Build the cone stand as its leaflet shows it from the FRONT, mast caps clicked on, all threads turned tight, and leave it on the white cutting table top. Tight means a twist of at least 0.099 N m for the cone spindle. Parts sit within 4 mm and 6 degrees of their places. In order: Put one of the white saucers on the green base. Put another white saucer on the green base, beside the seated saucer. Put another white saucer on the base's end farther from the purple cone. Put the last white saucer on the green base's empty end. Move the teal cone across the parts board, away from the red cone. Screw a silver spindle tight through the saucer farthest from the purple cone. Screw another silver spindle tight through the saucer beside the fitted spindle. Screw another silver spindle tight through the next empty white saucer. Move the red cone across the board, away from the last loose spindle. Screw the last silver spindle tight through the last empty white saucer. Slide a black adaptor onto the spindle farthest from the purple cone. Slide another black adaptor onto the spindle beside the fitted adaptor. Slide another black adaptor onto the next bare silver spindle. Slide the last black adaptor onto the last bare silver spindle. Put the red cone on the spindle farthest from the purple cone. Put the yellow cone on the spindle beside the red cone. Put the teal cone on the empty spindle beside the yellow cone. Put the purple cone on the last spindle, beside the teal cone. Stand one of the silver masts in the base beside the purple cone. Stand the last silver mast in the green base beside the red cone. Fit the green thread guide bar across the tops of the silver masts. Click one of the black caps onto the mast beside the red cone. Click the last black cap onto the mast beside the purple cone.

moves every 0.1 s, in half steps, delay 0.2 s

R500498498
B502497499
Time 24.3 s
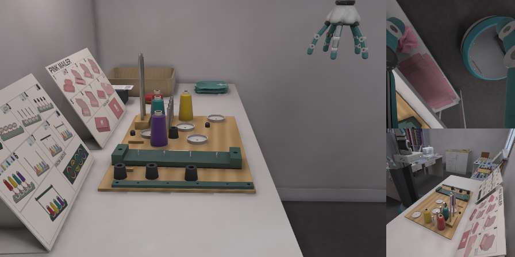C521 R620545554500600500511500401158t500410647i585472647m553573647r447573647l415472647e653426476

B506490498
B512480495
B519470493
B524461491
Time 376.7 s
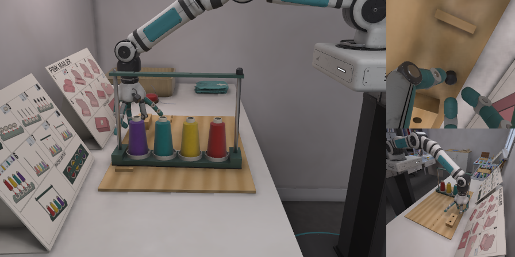C521 R447607541500600500416500555029t500477647i612464629m513518646r487518646l388464629e535495527

R502516500
R502508500
hold
hold
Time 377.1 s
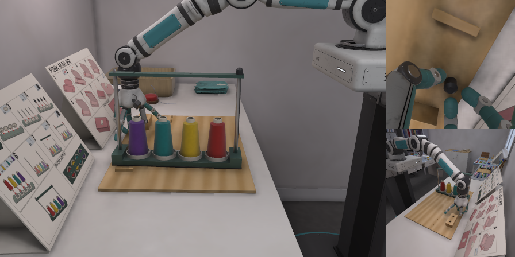C521 R447612541500600500416500555029t500477647i612464629m513518646r487518646l388464629e534498527

hold
Rt500503500m498497500r502497500
Rt500505500m498496500r503496500
Rt500505500m497496500r503496500
Rt500505500m497496500r503496500
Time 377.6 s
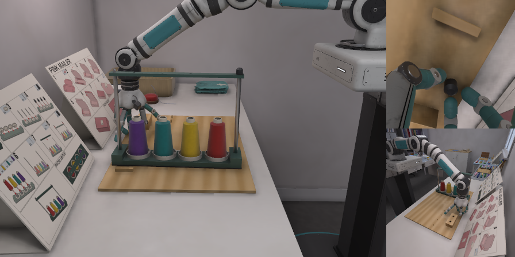C521 R447612541500600500416500555026t500479647i612464629m512517647r488517647l388464629e534498527

Rt500505500m497496500r503496500
Rt500505500m497496500r503496500
Rt500501500m499499500r501499500
Rt500509494i499500502m495493495r505493495l502500502
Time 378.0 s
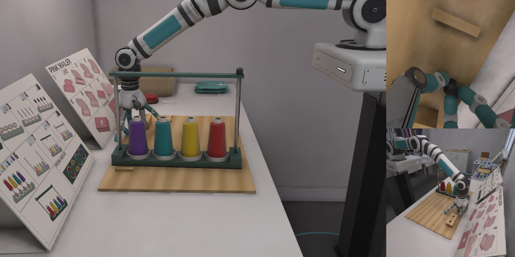C521 R447612541500600500416500555016t500484647i612464629m509513647r491513647l388464629e534498527

Rt500517489i497501503m491487490r509487490l504501503
Rt500523484i494502505m488483486r512483486l506502505
R502480498t500522485i494502505m488484487l506502505
R501450494i494502505r511484488l506502505
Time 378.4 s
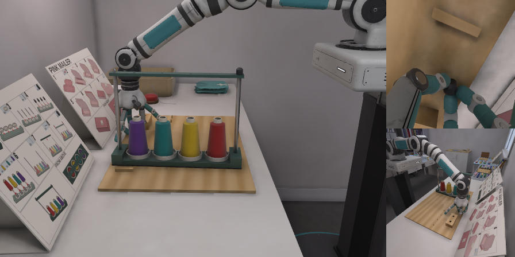C521 R447612541500600500416500555013t500486646i611464631m508511646r492512646l391464632e534498527

R500420488i494502505m488485488l506502504
R503402480498500500500i494502504l506502504
R502392476i494502504l506502504
R502390474i494502504l506502504
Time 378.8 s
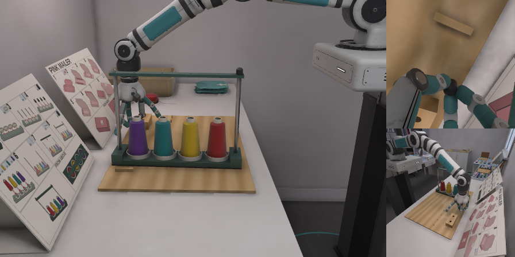C521 R446600539500600500416500555012t500486646i603466637m508511646r492511646l398467637e536487526

R503392472i493502504l506502504
R501392472500498500500i493502504l506502504
R500392474i494502503l506502503
R502390474i495502503l505502503
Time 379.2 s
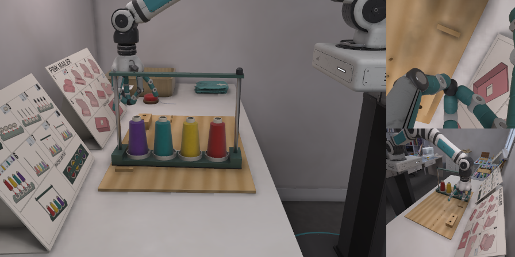C521 R446577533500600500416500555012t500486646i595469642m508511646r492511646l405469642e541473522

R502392474
R501394472
R500406462
R501424443
